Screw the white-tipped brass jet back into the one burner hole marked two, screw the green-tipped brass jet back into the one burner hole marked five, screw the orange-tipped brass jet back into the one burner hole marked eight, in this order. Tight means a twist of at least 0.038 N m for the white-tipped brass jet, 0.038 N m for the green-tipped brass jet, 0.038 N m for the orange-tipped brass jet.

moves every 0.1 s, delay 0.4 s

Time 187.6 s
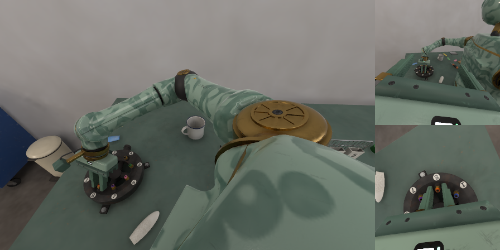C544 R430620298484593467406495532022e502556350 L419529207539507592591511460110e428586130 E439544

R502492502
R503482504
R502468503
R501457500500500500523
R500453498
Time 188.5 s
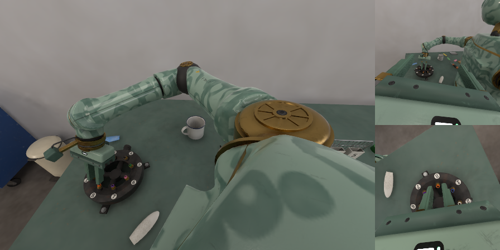C544 R431608299483593467406495533025e504549352 L419529207539507592591511460110e428586130 E439544

hold
R500500500
hold
R501499500
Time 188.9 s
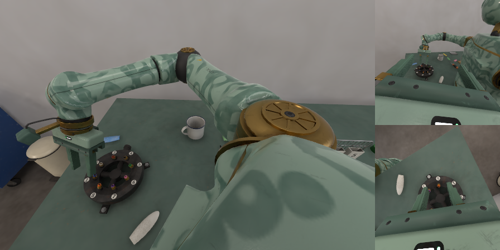C544 R431592298484593467406495533045e503541352 L419529207539507592591511460110e428586130 E439544

hold
hold
hold
hold
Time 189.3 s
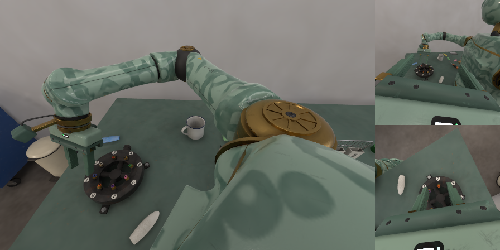C544 R430591298484593467406495533045e503540352 L419529207539507592591511460110e428586130 E439544

hold
hold
hold
hold
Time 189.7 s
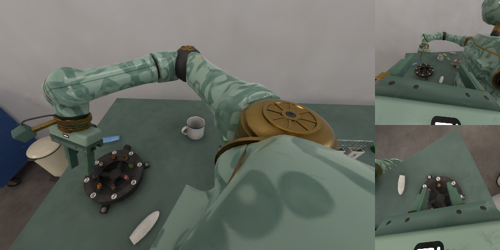C544 R430591298484593467406495533045e503540352 L419529207539507592591511460110e428586130 E439544

hold
hold
hold
hold
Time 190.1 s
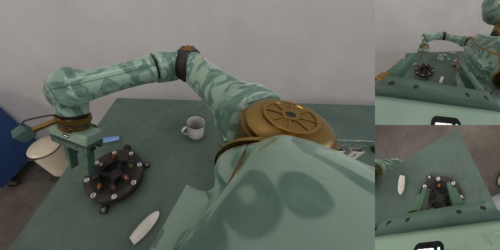C544 R430591298484593467406495533045e503540352 L419529207539507592591511460110e428586130 E439544

done
